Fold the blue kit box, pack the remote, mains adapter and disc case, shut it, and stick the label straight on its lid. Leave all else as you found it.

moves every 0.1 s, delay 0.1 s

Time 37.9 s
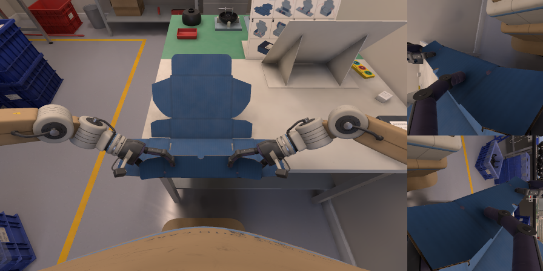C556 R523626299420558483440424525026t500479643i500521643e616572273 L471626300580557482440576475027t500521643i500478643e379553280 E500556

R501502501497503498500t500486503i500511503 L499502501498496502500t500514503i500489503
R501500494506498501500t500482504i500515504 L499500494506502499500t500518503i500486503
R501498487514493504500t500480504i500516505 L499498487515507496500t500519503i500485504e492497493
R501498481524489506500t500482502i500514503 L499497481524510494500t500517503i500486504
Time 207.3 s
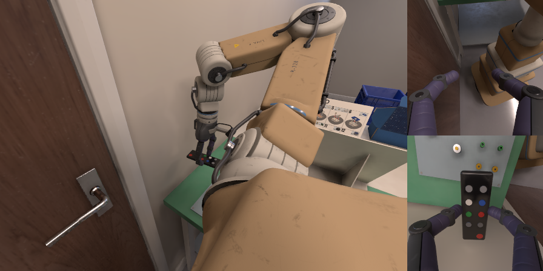C534 R500597355497600502452500412037t500473646i500526646e553509344 L419598211546567558578500438049t500533646i500467647e413544119 E428534

R500498499
hold
R500498500
hold
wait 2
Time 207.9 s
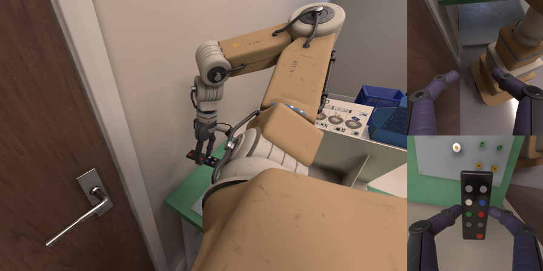C534 R500597355497600502452500412037t500473646i500526646e553509344 L419598211546567558578500438049t500533646i500467647e413544119 E428534

E507502
E527508
E557516
E591526
E621535
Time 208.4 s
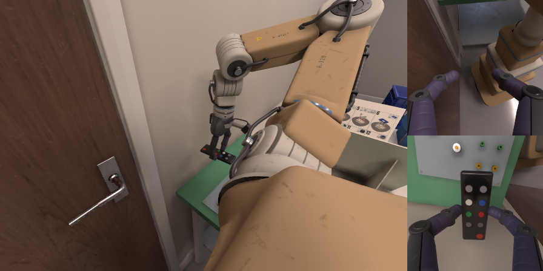C537 R525595353497600502436500423037t500473646i500526646e574507332 L418596226556567548565500424049t500533646i500467647e395542138 E439537

E641541
E651544
E651543
E639540
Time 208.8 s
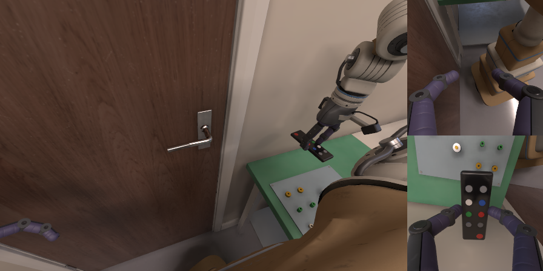C547 R594591316499600503403500474037t500473646i500526646e623503270 L434592274574567507509500400049t500533646i500467647e364538215 E475547

E615533
E583524
E548514
hold
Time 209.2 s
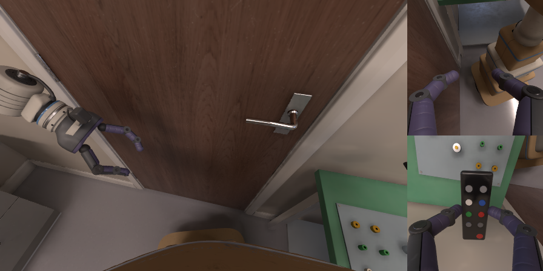C554 R623588270500600504401500516037t500473646i500526646e630500216 L460589298570567476467500406049t500533646i500467647e372535274 E499554

hold
hold
hold
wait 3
B498502501
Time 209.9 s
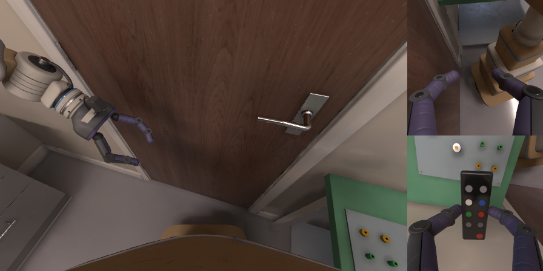C555 R624588268501600504402500518037t500473646i500526646e630500214 L461589299570567475466500406049t500533646i500467647e372535276 E500554

B493504502
B489506503
B484509504
B480511505
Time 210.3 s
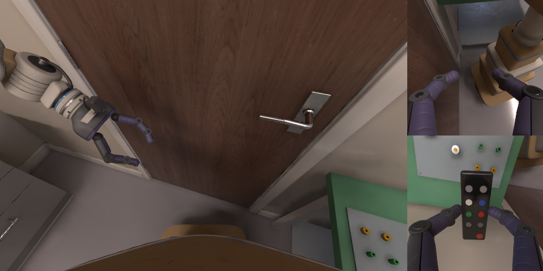C555 R624588267500600504402500518037t500473646i500526646e629500213 L461589298570567475466500406049t500533646i500467647e371535274 E500554

B475514506
B471516507
B467518508
B463520509
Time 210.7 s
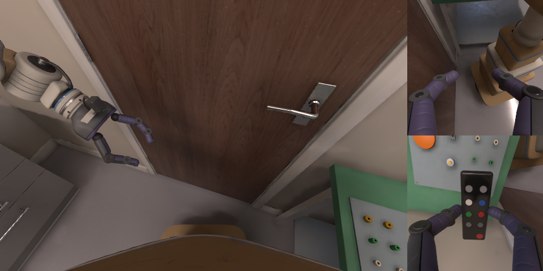C555 R624588267500600504402500518037t500473646i500526646e629500213 L461589298570567475466500406049t500533646i500467647e372535275 E500554

B460522510
B456525511
B452527512
R498498498 B449528513
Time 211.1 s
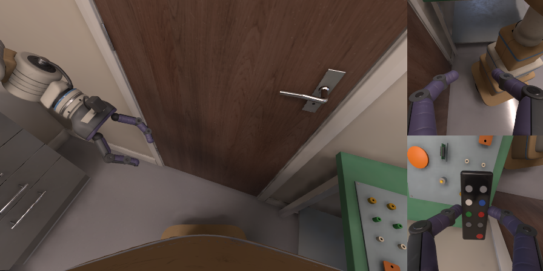C555 R624588268500600503402500518037t500473646i500526646e628500212 L461589298570567475466500406049t500533646i500467647e370535272 E500554

B447529513
B444531514
B441532515
B440532515
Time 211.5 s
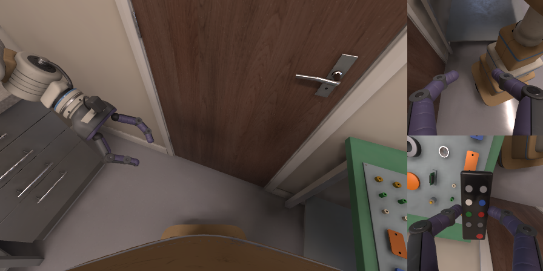C555 R624588268501600504402500518037t500473646i500526646e630500214 L461589298570567475466500406049t500533646i500467647e372535275 E500554

B437535516
B436536516
B434536516
B433536517
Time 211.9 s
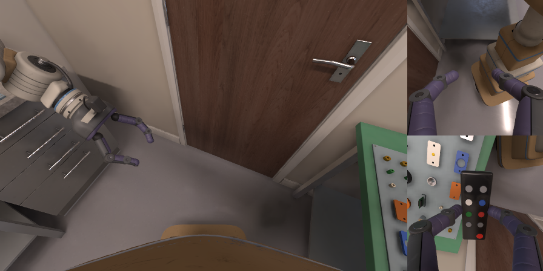C555 R624588268501600503402500518037t500473646i500526646e628500211 L461589298570567475466500406049t500533646i500467647e370535271 E500554

B434536517
B432537517
B431537517
B433537516
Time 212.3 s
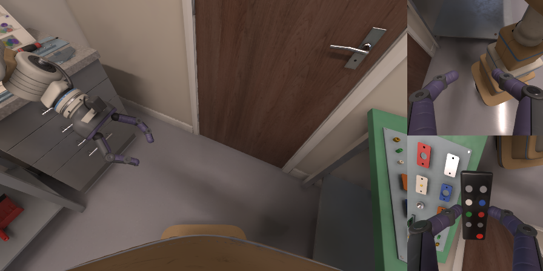C555 R624588268501600504402500518037t500473646i500526646e628500212 L461589298570567475466500406049t500533646i500467647e370535271 E500554

B432538517
B435536516
B434536516
B437534516
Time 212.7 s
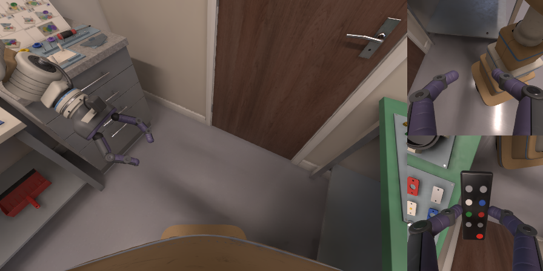C555 R624588268501600504402500518037t500473646i500526646e628500212 L461589299570567475466500406049t500533646i500467647e370535272 E500554

B438534516
B440533515
B442532514
B445530514
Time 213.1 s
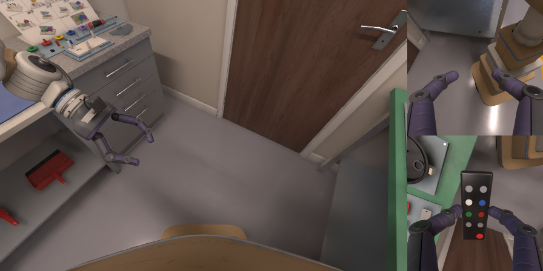C555 R624588268501600504402500518037t500473646i500526646e628500212 L461589299570567475466500406049t500533646i500467647e371535272 E500554

B446529513
B449528512
B453526512
B457524511
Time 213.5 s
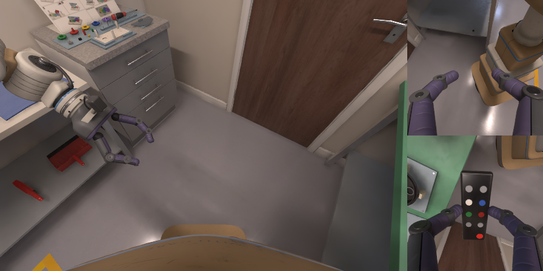C555 R624588268501600504402500518037t500473646i500526646e629500213 L461589299570567475466500406049t500533646i500467647e371535273 E500554

B460522510
B465520509
B469517508
B472515507
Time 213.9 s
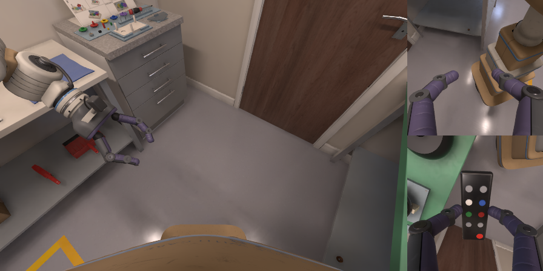C555 R624588268501600504402500518037t500473646i500526646e629500214 L461589299570567475466500406049t500533646i500467647e372535274 E500554

B476513506
B481511505
B485509504
B489506502
